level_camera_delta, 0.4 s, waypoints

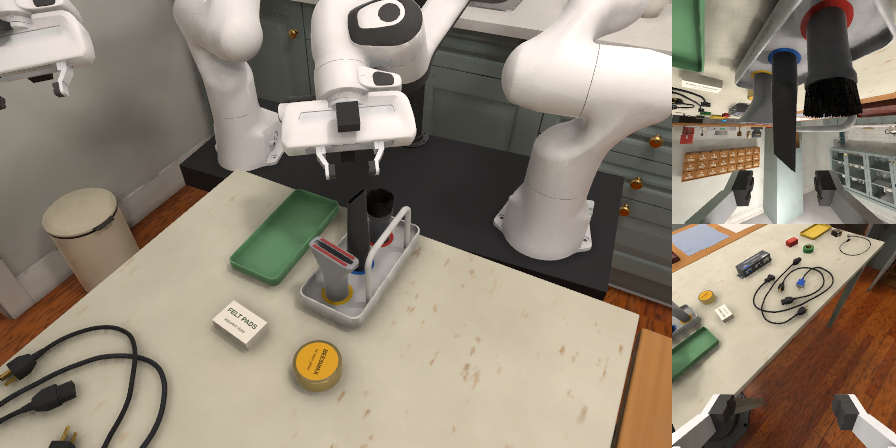R -482 337 671, 19 63 -75, -98 6 -19, 80. L -3 442 587, 6 53 -85, 100 0 7, 50. Camera 599, -4 69 73, 100 6 0

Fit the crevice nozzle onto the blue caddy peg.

R500500500500500500500 L498449535500499500530
